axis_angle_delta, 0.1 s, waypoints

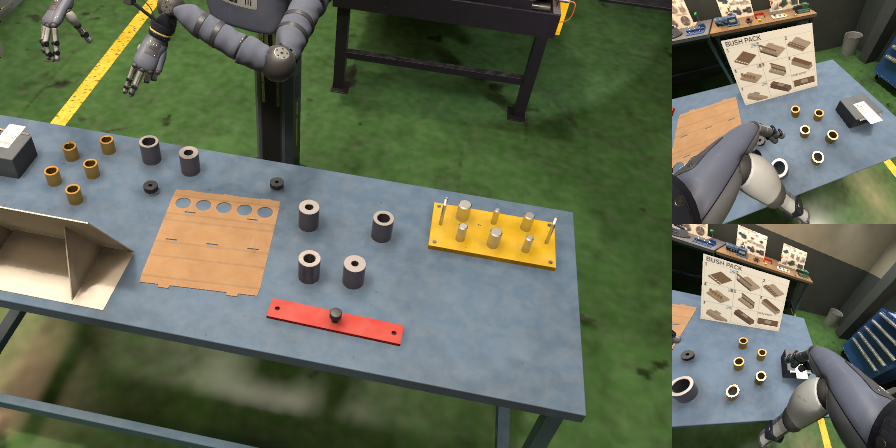R 522 -307 292, 5 29 -96, 98 -18 0, 96, tips 15 -12 123, 21 106 124, 4 106 125, -13 107 122, -28 104 102. L 519 -101 267, -8 -49 -87, -94 -25 23, 96, tips 15 12 123, 24 -105 124, 6 -106 125, -10 -40 66, -21 -39 60. Base. Camera 1768 1011 1371, -65 -25 -72, -41 91 5

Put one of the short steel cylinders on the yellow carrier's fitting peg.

right position: 0.1 0.1 0.0; thumb: 0.0 0.0 0.0; index: 0.0 0.0 0.0; middle: 0.0 0.0 0.0; ring: 0.0 0.0 0.0; little: 0.0 0.0 0.0
left position: 2.1 1.8 -2.0; rotation: 0.71 -0.48 0.51 12.2; thumb: 0.0 0.0 0.0; index: -0.1 0.0 0.0; ring: 0.0 0.0 0.1; little: 0.0 0.0 0.0
base: 0.0 0.0 0.0
